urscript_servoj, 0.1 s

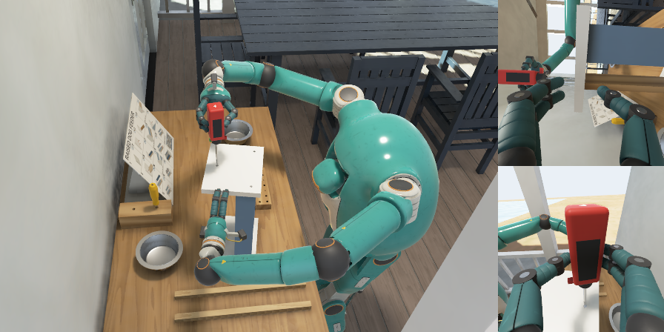R joints 86 56 -42 86 -36 54 -139, 509 -9 537, 1 99 -16, 100 -1 1, 35, tips 0 -21 142, 12 31 148, -12 31 147. L joints 98 63 -107 69 25 84 66, 508 135 368, -22 -98 0, 0 0 -100, 49, tips 0 33 145, 12 -33 147, -12 -32 147. Torso joints 478. Base. Camera 566 958 1283, -11 -72 -68, -99 12 4
servoj([1.5052, 0.9858, -0.7396, 1.4925, -0.6301, 0.9452, -2.4291]) # right
rq_move(185) # right
set_thumb([0.000, -0.021, 0.142]) # right
set_index([0.012, 0.031, 0.148]) # right
set_middle([-0.012, 0.031, 0.147]) # right
servoj([1.7066, 1.0985, -1.8654, 1.2053, 0.4360, 1.4583, 1.1603]) # left
rq_move(156) # left
set_thumb([0.000, 0.033, 0.145]) # left
set_index([0.012, -0.033, 0.147]) # left
set_middle([-0.012, -0.032, 0.147]) # left
set_torso([0.478])
set_base([0.000, 0.000, 0.0000])

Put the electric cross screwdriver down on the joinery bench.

servoj([1.4947, 0.9828, -0.7391, 1.4954, -0.6329, 0.9416, -2.4361]) # right
rq_move(215) # right
set_thumb([0.000, 0.014, 0.121]) # right
set_index([0.012, -0.001, 0.137]) # right
set_middle([-0.012, -0.001, 0.137]) # right
servoj([1.7057, 1.0982, -1.8655, 1.2051, 0.4362, 1.4586, 1.1599]) # left
set_middle([-0.012, -0.033, 0.147]) # left
set_base([0.000, 0.000, 0.0001])
